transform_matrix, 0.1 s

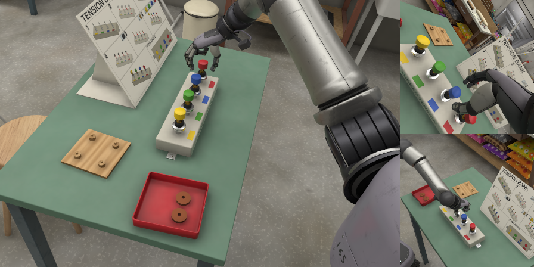R 260 -635 153, 0 0 -100, 99 -15 0, 45, tips 12 10 104, 20 68 105, 5 69 106, -8 34 55. Base. Camera 399 200 724, -13 -70 -70, -99 9 10
matrix: 0.146 0.989 -0.002 0.260 0.989 -0.146 0.000 -0.635 0.000 -0.002 -1.000 0.153; gripper: 0.045; thumb: 0.012 0.010 0.104; index: 0.020 0.068 0.105; middle: 0.005 0.069 0.106; ring: -0.008 0.034 0.055
base: 0.000 0.000 0.000

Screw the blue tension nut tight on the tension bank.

matrix: 0.145 0.989 -0.002 0.227 0.989 -0.145 0.002 -0.621 0.002 -0.002 -1.000 0.193; gripper: 0.046; thumb: 0.012 0.010 0.105; index: 0.020 0.068 0.106; ring: -0.008 0.034 0.056
